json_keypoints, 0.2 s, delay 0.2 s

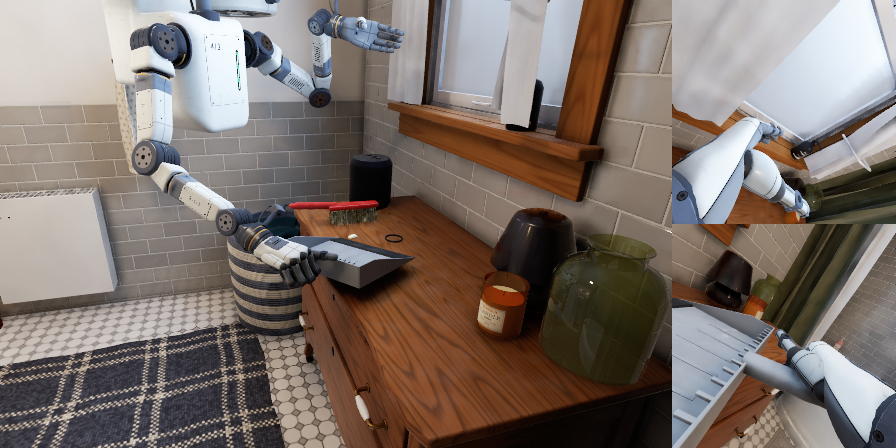R 549 -273 35, 49 8 -87, 86 -17 48, 0, tips 65 96 80, 18 38 71, 5 37 69, -10 37 64, -24 38 55. L 449 248 549, 79 -59 -15, -57 -81 16, 96, tips 15 12 123, 21 -106 124, 4 -106 125, -13 -107 122, -28 -104 102. Camera 943 -883 470, -45 81 -37, 87 49 1
{"right": {"points": [490.0, -282.6, 138.5, 540.6, -271.5, 29.8, 557.9, -274.9, 39.3], "thumb": [64.8, 95.9, 79.5], "index": [18.1, 38.5, 70.7], "middle": [5.4, 37.4, 68.5], "ring": [-10.2, 37.0, 63.8], "little": [-23.8, 37.9, 54.7]}, "left": {"points": [353.5, 319.2, 566.4, 415.6, 201.6, 557.7, 481.8, 295.1, 539.4], "thumb": [15.0, 12.0, 123.1], "index": [21.1, -105.6, 124.2], "middle": [4.0, -106.2, 125.3], "ring": [-12.6, -106.9, 121.5], "little": [-28.2, -104.4, 102.2]}}

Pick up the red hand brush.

{"right": {"points": [489.7, -283.2, 140.0, 540.2, -271.1, 31.4, 557.5, -274.6, 40.9], "thumb": [64.2, 96.1, 79.3], "index": [18.1, 39.7, 66.4], "middle": [6.2, 38.4, 62.0], "ring": [-10.2, 38.5, 59.1]}, "left": {"points": [353.1, 318.8, 592.6, 415.2, 201.2, 584.0, 481.4, 294.6, 565.7]}}
